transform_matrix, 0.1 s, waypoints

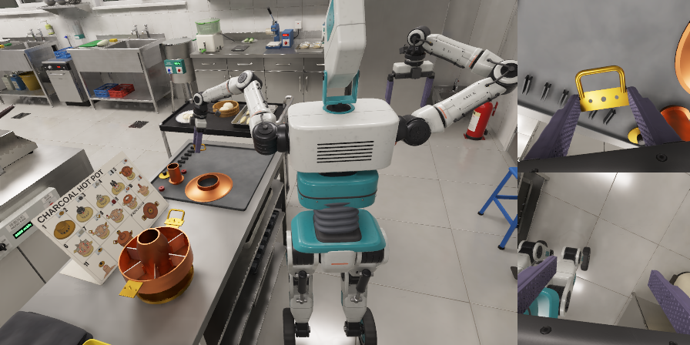R 300 -309 329, 0 0 -100, 0 -100 0, 128. L 473 622 98, -5 28 -96, -94 -33 -5, 66. Base. Camera -885 194 859, 82 8 -57, 3 -100 -8
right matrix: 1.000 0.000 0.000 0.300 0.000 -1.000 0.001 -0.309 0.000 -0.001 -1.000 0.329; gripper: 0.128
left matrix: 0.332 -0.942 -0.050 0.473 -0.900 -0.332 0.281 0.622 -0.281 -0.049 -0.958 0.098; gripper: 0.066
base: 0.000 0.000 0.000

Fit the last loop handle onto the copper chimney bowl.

right matrix: 1.000 0.000 0.001 0.300 0.000 -1.000 0.002 -0.309 0.001 -0.002 -1.000 0.329
left matrix: 0.794 -0.595 -0.126 0.371 -0.581 -0.803 0.131 0.634 -0.179 -0.031 -0.983 0.119; gripper: 0.056
base: 0.001 0.000 -0.001
